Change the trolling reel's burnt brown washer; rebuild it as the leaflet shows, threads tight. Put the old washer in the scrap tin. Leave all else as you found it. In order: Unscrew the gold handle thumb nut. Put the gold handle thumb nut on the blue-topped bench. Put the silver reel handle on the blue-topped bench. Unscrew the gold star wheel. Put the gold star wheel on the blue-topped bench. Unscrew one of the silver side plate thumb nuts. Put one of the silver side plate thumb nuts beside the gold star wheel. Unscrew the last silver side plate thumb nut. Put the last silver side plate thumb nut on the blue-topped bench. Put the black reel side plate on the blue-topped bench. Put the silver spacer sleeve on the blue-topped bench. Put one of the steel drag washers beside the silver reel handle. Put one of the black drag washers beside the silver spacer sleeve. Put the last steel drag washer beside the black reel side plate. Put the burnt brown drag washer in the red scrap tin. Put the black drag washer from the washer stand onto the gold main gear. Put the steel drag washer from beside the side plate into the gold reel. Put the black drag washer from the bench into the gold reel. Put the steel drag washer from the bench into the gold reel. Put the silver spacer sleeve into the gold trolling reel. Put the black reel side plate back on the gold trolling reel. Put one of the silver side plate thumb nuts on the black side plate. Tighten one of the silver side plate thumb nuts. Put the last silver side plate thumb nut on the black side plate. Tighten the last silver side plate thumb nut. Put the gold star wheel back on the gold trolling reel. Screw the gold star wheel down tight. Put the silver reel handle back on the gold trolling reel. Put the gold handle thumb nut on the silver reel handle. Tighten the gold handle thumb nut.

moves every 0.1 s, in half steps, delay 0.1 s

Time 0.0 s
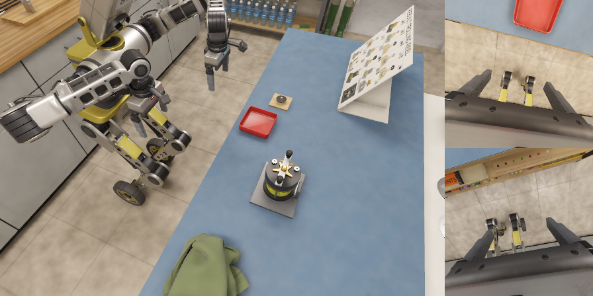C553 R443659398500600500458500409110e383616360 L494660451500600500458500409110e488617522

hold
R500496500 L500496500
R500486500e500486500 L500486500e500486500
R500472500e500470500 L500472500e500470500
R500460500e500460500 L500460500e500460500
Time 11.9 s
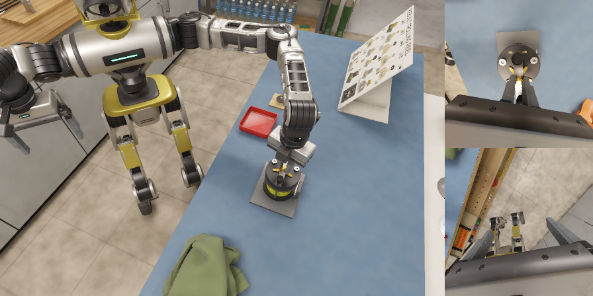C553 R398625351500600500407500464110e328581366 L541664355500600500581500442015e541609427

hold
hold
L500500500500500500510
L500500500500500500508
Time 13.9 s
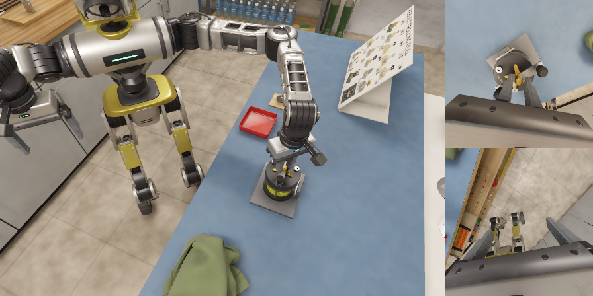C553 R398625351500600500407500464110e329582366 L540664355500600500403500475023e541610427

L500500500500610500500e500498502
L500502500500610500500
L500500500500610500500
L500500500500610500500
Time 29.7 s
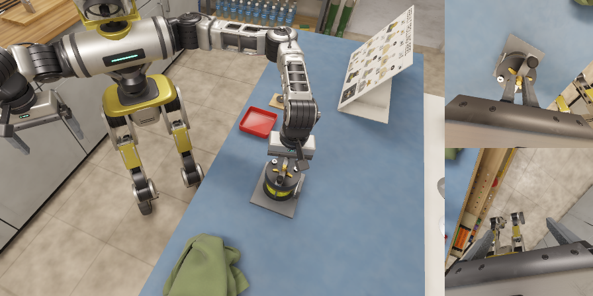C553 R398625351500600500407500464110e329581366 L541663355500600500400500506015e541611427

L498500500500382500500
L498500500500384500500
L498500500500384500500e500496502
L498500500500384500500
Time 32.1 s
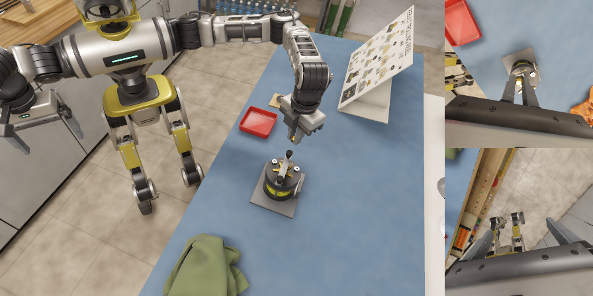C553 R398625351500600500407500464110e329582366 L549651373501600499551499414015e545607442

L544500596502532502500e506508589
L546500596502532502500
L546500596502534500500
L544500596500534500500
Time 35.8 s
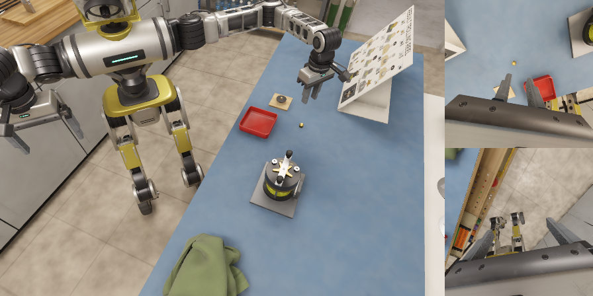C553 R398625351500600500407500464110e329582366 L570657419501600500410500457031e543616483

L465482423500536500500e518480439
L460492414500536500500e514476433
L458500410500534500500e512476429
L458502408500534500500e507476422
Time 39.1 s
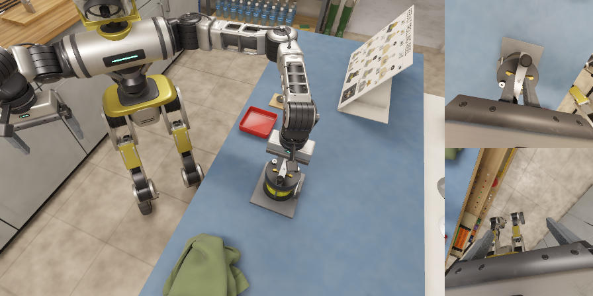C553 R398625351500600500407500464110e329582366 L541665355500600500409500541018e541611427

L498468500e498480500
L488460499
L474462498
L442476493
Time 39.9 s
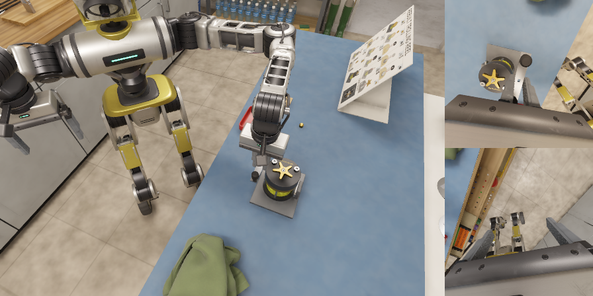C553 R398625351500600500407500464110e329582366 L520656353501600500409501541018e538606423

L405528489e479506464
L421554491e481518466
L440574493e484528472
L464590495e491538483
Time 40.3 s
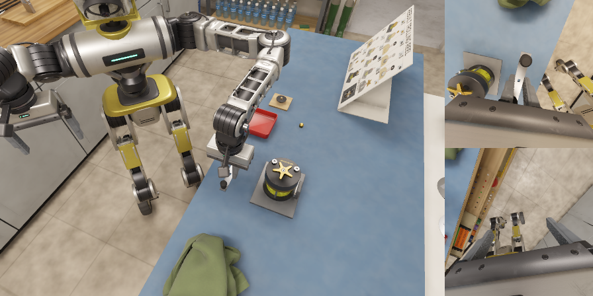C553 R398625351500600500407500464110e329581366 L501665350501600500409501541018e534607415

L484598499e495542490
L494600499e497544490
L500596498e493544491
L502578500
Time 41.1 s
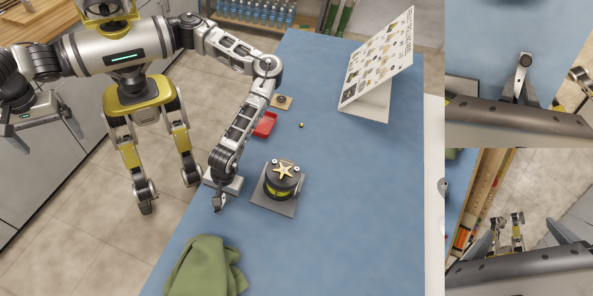C553 R398625351500600500407500464110e328581366 L497698350500600500409500541018e531623411

hold
L502500498500500500513
hold
L500500500
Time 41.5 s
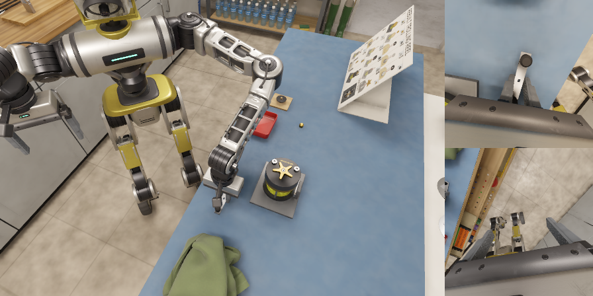C553 R398625351500600500407500464110e328581366 L497699350500600500409501541031e530623411

hold
L500496500
L500478500
L500458500500502500500
L500444500500514500500
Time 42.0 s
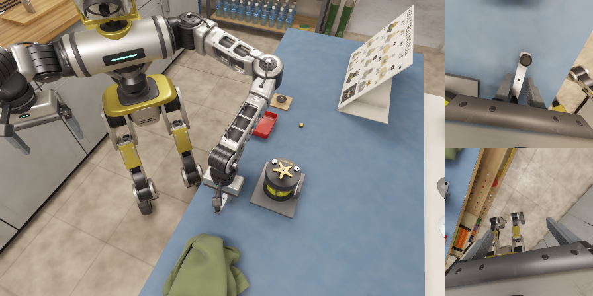C553 R398625351500600500407500464110e328581366 L497697350500600500409501541031e531623411

L498438500500530500500
L500432500500550500500e506464503
Re500498502 L500426500502566500500e504460504
L506428501502572500500e503466506
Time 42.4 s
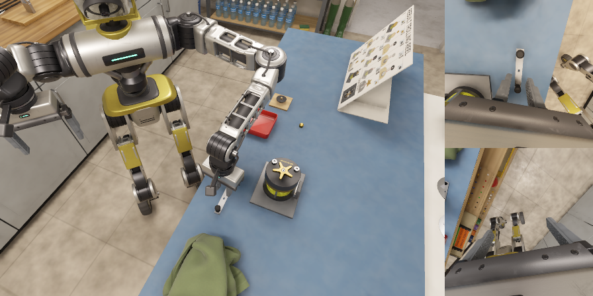C553 R398625351500600500407500464110e328581366 L497683350500600499421501561031e532616412

L510434503500574500500
L518442504500574500500
L524450502500574500540
L534458503500574500540
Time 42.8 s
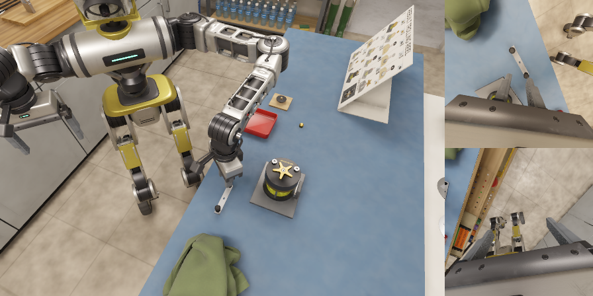C553 R398625351500600500407500464110e329581366 L500668350500600500466500594031e533610414

L542464506500574500540e512484521
L547472508500574498515
L556480507500574498500
L564488508500574500500
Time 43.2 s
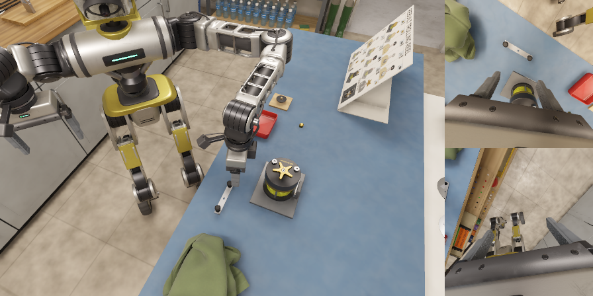C553 R398625351500600500407500464110e329581366 L510659352500600499529500596075e537607420

L569496510500574500500
L573500511500574498500
L575500511500574500500e512500523
L573500511500574500500e510498521
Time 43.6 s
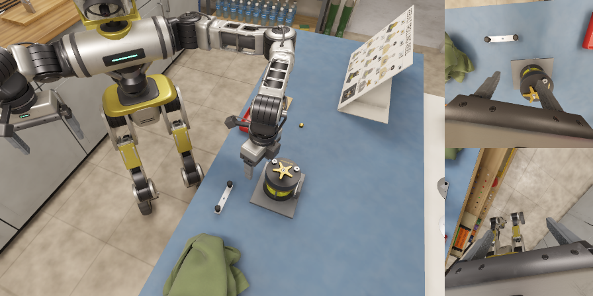C553 R398625351500600500407500464110e329581366 L524658354500600499571500571075e539609424

L569498510500570498500e508502519
L553500509500554498500e505504509
L536500505500536500500e503500508
L518500502500518500500
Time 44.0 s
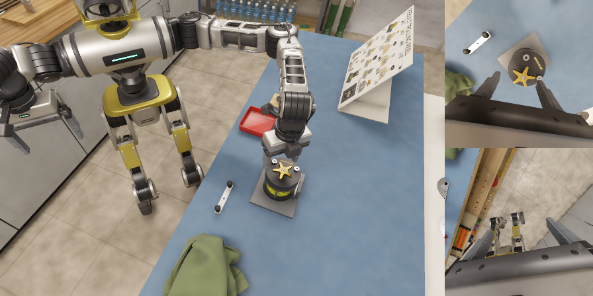C553 R398625351500600500407500464110e329581366 L538658356500600500596500528075e541609428

hold
hold
hold
hold
hold
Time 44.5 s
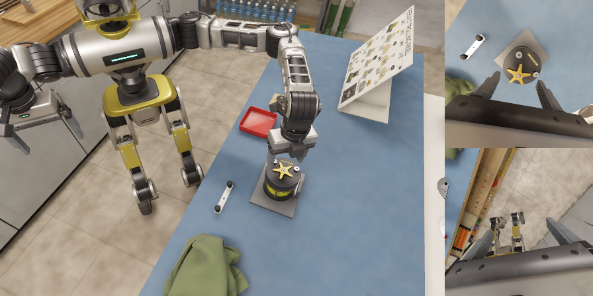C553 R398625351500600500407500464110e329581366 L540658356500600500598500520075e541609428

hold
L500516500
L500532500
L502538500
L500534500
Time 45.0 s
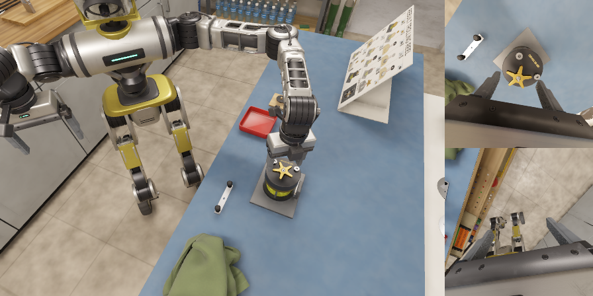C553 R398625351500600500407500464110e328581366 L540663356500600500598500520075e541610428

L500526500
L500516500
L500508500
hold
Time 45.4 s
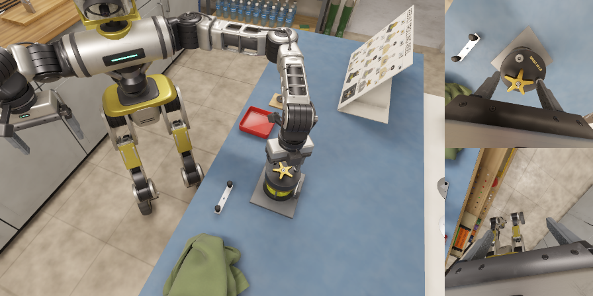C553 R398625351500600500407500464110e328581366 L540668356500600500598500520075e542612428

hold
L500500500500500500471
hold
hold
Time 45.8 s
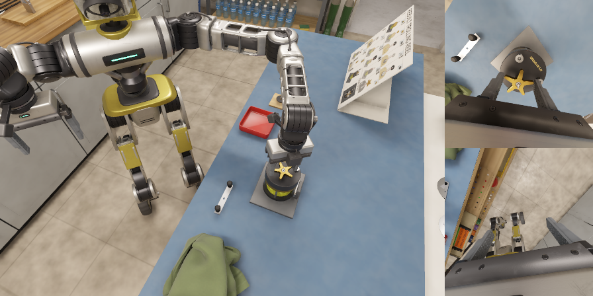C553 R398625351500600500407500464110e328581366 L540668356500600500598500520058e542613428

hold
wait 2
L500500500500452500500
L498500498500402500500
L496500498500384500500e498492498
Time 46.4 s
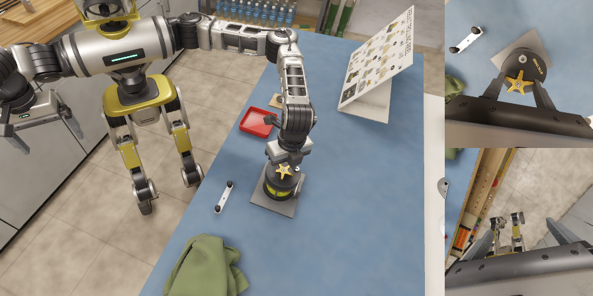C553 R398625351500600500407500464110e328581366 L540668356500600500590500543057e542613428

L498500496500382500500
L498500496500384500500
L500500496500384500500
L500500496500384500500e498498498
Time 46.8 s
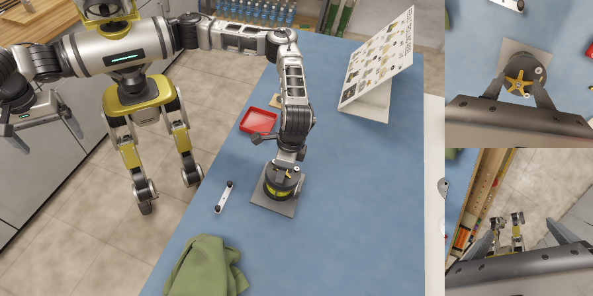C553 R398625351500600500407500464110e329581366 L540668355500600500523500597057e541612428

L502500496500384500500
L502500496500386500500
L502500496500386500500e498494500
L504500496500384500500
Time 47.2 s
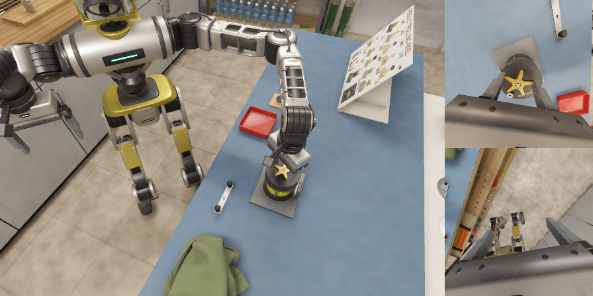C553 R398625351500600500407500464110e329581366 L540668354500600500431500572057e541612426

L504500498500384500500
L506500499498384500500
L506500501500384500500e500494502
L506500501500386500500
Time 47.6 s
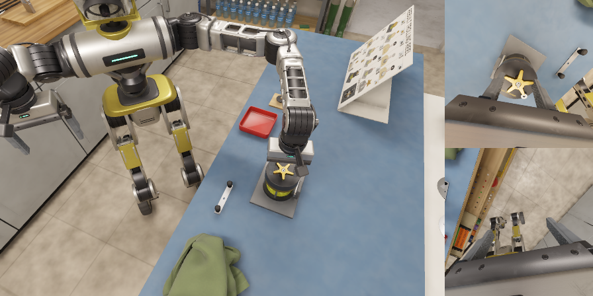C553 R398625351500600500407500464110e329581366 L541668354500600500400500502057e540612426

L506500501500386500500
L504500502500384500500e500496500
L504500502500384500500
L504500504500384500500
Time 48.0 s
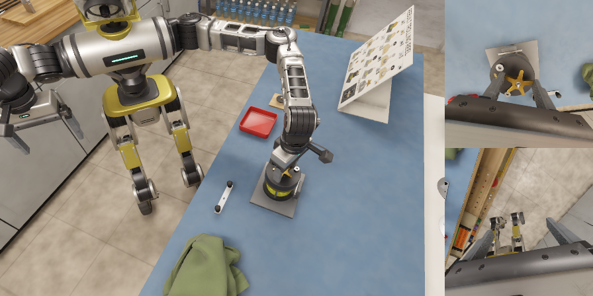C553 R398625351500600500407500464110e329581366 L541668354500600500435500424057e540611426

L502500504500384500500
L502500504500386500500e502492504
L500500504500386500500
L500500504500384500500
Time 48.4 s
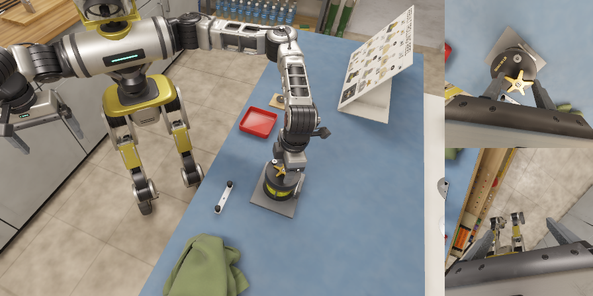C553 R398625351500600500407500464110e329581366 L542668355500600500517500401057e541610427

L498500504500384500500
L498500504500384500500e501496506
L498500502500392500500
L498500502500434500500
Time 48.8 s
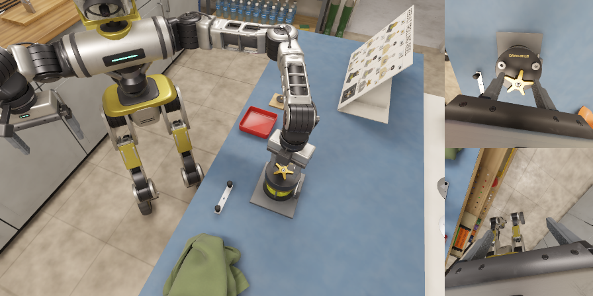C553 R398625351500600500407500464110e329581366 L541668356500600500587500450057e541610428

L500500500500478500500
hold
hold
L500500500500500500512
hold
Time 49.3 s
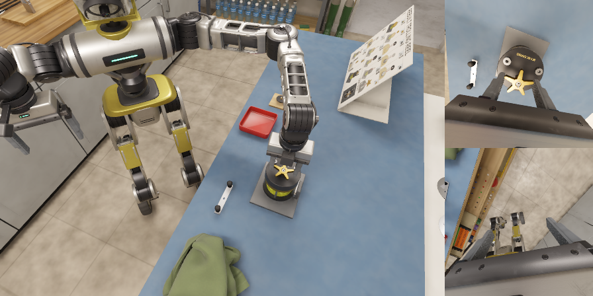C553 R398625351500600500407500464110e329581366 L541668356500600500595500468057e541610428

hold
hold
L502500500500526500500
L502500498500570500500e498494496
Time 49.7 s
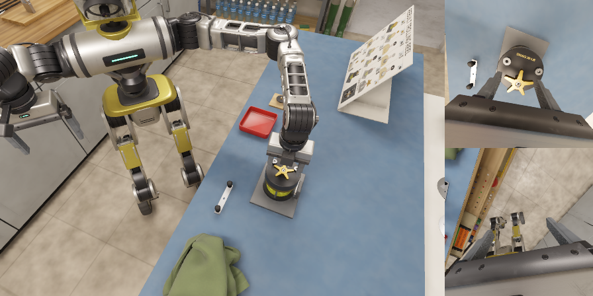C553 R398625351500600500407500464110e329581366 L541668356500600500595500468069e541610428

L502500498500598500500
L502498496500608500500
L502500496500610500500
L500500496500610500500
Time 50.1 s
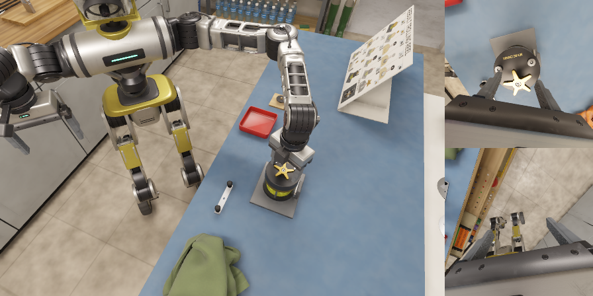C553 R398625351500600500407500464110e329581366 L542667356500600500555500416069e541610428

L500500496500608498500e498498498
L500500496500608500500
L498500496500608500500
L498502496500608500500e498498498
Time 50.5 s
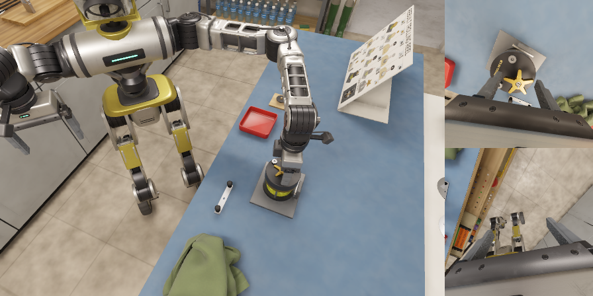C553 R398625351500600500407500464110e329581366 L542667355500600500475500403069e541611427

L498500496500610500500
L496498498500610500500
L496500500500608500500
L496500500500608498500
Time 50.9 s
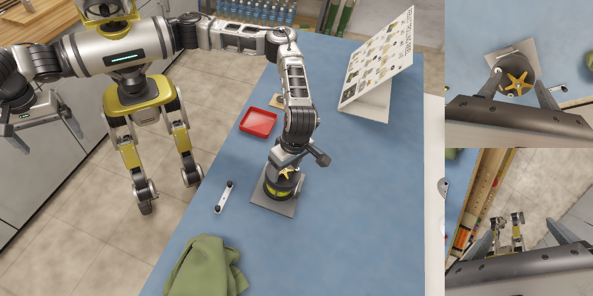C553 R398625351500600500407500464110e329581366 L541667354500600500407500464069e541611426

L496500500500610498500e500500500
L496500500500610500500
L496500502500608500500
L498502504500608500500e502498504
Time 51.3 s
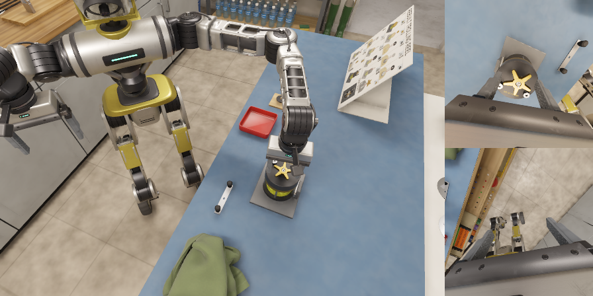C553 R398625351500600500407500464110e329581366 L540667354500600499407500536069e541612426

L498500504500608500500
L498498504500608498500
L498500504500610498500
L500500504502610500500e500496502
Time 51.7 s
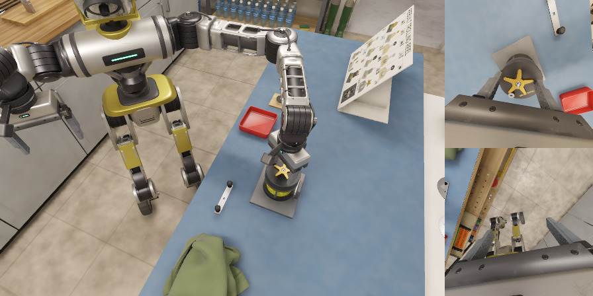C553 R398625351500600500407500464110e328581366 L540667355500600499463501593069e541612427

L502500504502608500500
L502500502500608500500
L502502502500584500500
L502500502500540500500
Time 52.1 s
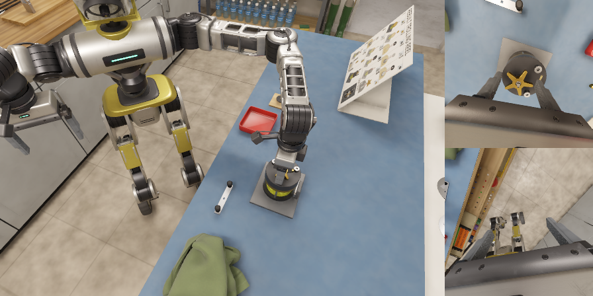C553 R398625351500600500407500464110e329581366 L540668355500600500545500589069e541612428

hold
hold
hold
L500500500500500500485
hold
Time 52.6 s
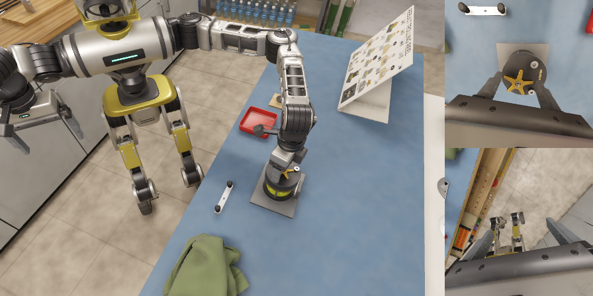C553 R398625351500600500407500464110e329581366 L540668356500600500560500580069e541613428

hold
L500500500
L500500500500474500500
L498500498500430500500e498494496
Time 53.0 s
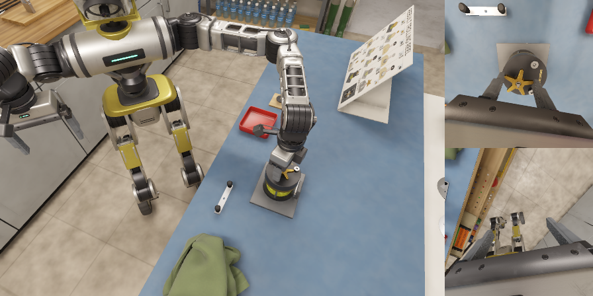C553 R398625351500600500407500464110e329581366 L540668356500600500560500580058e541613428

L498500496500400500500
L500500496500392500500
L500500496500392500500e498496498
L502500496500392500500
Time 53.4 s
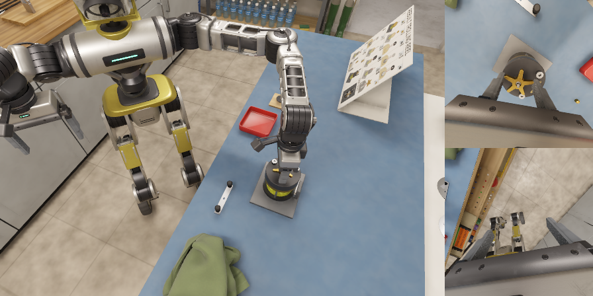C553 R398625351500600500407500464110e329581366 L540667355500600500498500600058e541612427

L502500496500390500500
L502500496500390500500
L504500496500390500500e498492500
L504500498500392500500
